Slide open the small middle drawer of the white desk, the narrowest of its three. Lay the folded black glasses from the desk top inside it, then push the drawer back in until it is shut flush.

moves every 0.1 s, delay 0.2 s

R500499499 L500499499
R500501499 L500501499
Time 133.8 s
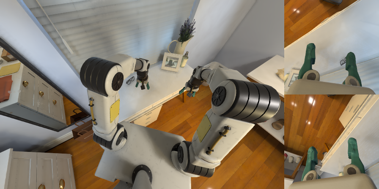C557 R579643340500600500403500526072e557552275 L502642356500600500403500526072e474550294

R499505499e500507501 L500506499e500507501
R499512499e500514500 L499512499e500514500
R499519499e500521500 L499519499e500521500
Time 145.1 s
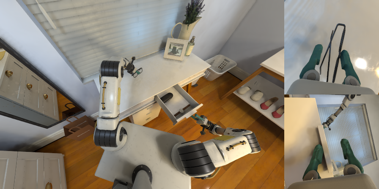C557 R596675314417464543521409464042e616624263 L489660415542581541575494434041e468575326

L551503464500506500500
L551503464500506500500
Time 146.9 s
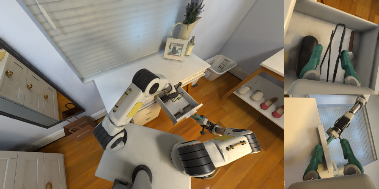C557 R596675315417464543521409464042e615624263 L575677355551581528551498414041e504577311

L498528501
L498519501
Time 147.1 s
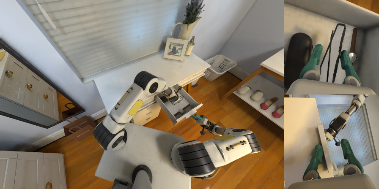C557 R596675314417464543521409464042e615623263 L577686354551581528551497414041e504584316

L497513500500500500511
L498507500
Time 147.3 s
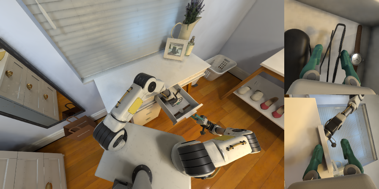C557 R596675314417464543521409464042e615623263 L577692354551581528551497414041e503590320

L499503499
hold
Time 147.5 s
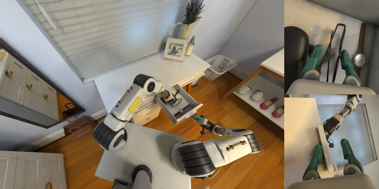C557 R596675314417464543521409464042e615624263 L577695354551581528551497414041e503593322

hold
hold
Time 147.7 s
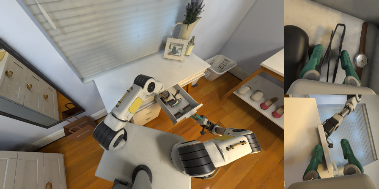C557 R596675314417464543521409464042e615624263 L577696354551581528551497414041e503594322

hold
hold
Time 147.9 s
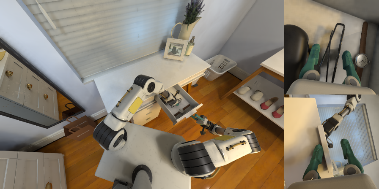C557 R596675314417464543521409464042e615624263 L577696354551581528551497414052e503594322

L498491499
L498482499
L499470499
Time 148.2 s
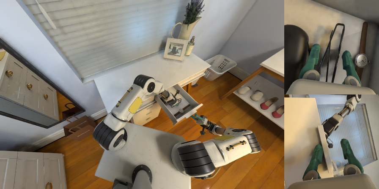C557 R596675314417464543521409464042e615624263 L577696354551581528551497414052e503594322

L499461499
L498453499
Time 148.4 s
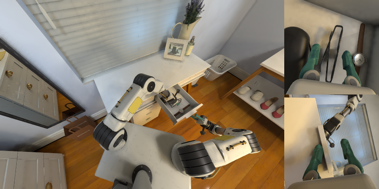C557 R596675314417464543521409464042e615624263 L577692354551581528551497414052e503591321

L495448497
L487447492
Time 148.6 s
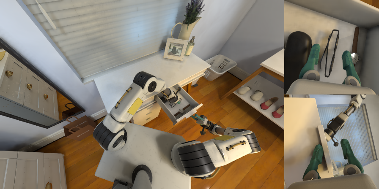C557 R596675314417464543521409464042e615624263 L577685354551581528551497414052e503585318

L478452486
L469463483
